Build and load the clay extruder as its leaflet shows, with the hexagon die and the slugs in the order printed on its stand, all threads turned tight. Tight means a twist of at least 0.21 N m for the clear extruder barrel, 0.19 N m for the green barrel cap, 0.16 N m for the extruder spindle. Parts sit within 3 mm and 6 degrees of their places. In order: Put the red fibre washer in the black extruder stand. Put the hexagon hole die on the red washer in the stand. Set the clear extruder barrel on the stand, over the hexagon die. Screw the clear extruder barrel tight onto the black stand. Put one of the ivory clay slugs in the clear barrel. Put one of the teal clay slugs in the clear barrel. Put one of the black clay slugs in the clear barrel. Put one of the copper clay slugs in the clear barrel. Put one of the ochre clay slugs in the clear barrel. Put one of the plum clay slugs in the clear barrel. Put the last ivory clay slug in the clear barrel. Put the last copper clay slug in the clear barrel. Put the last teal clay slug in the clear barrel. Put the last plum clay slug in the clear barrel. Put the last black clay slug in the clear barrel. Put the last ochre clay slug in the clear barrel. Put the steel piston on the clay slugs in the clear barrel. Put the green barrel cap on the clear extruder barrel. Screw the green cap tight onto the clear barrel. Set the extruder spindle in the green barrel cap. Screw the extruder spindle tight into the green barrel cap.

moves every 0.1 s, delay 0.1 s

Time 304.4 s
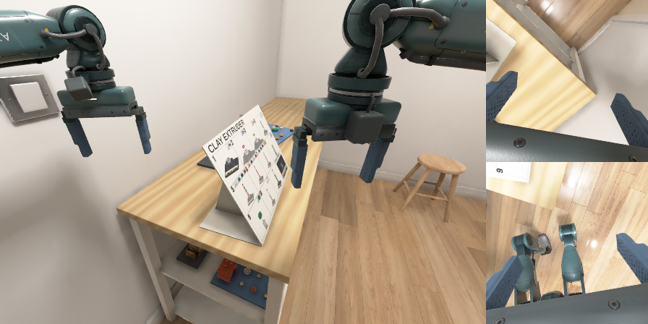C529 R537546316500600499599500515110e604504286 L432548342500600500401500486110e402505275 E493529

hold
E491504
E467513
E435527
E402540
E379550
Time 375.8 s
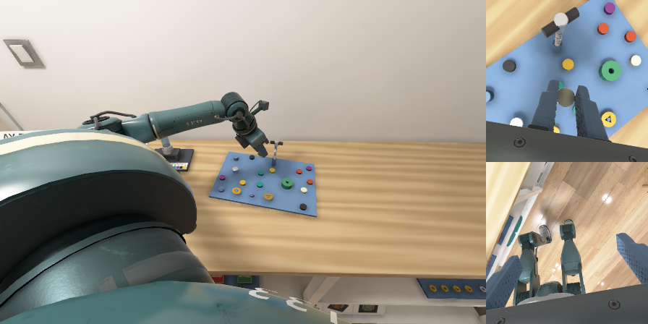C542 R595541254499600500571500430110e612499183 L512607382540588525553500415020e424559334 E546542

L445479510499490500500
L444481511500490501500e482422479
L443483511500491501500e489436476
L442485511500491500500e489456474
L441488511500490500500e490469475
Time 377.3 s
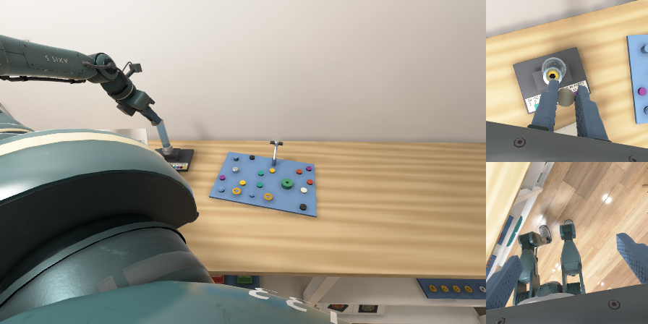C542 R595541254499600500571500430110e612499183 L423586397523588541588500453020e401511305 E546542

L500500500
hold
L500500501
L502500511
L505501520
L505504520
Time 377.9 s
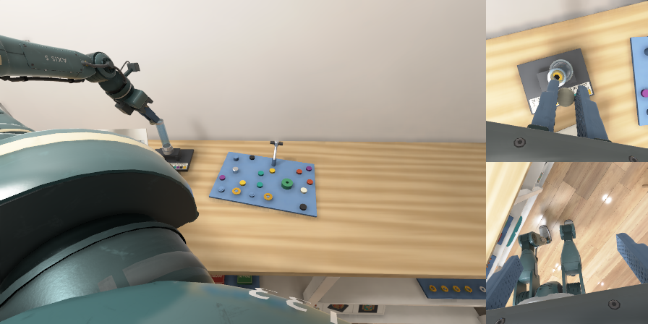C542 R595541254499600500571500430110e612499183 L422586400522588541588500453020e402513309 E546542

L503506515
L501506507
L500505502
L500503500
L500501500500499500500
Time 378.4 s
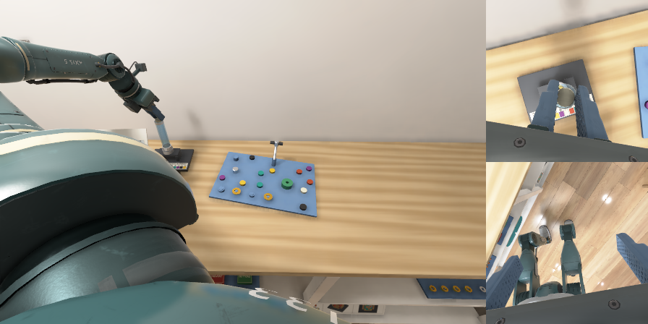C542 R595541254499600500571500430110e612499183 L423589405522588541588500453020e403516312 E546542

hold
hold
L500500500500500500510
hold
hold
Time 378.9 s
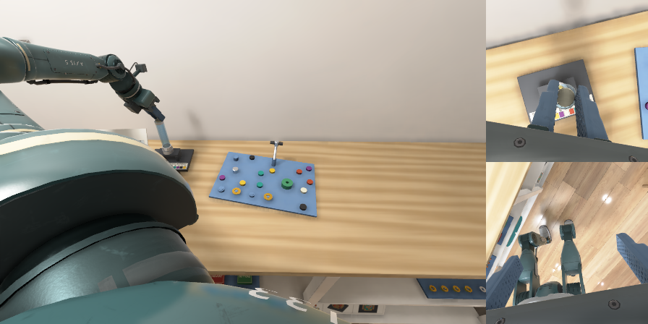C542 R595541254499600500571500430110e612499183 L423589405522588542589500454027e403516312 E546542

hold
L501499499
L507493497500501500500
L516488494500502500500
L531491488500502500500
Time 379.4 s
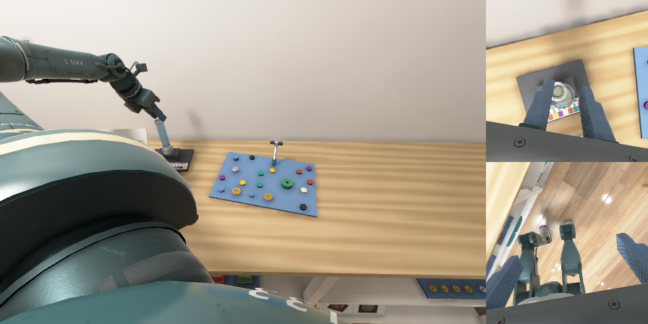C542 R595541254499600500571500430110e612499183 L426587404522588541588500453030e403514311 E546542

L544499482500503500506
L551507479500504500500
L552512479500504500500
L551517480500504500500e510498511
L549522481500505500500
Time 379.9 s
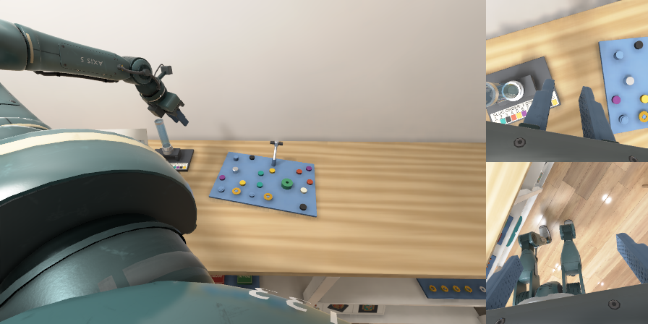C542 R595541254500600500571500430110e612499183 L449588396524588540585500448030e406508312 E546542

L548525481500505500500
L547526481500504499500
L548526480499504499500
L548525480500504500500
L548526481500504500500
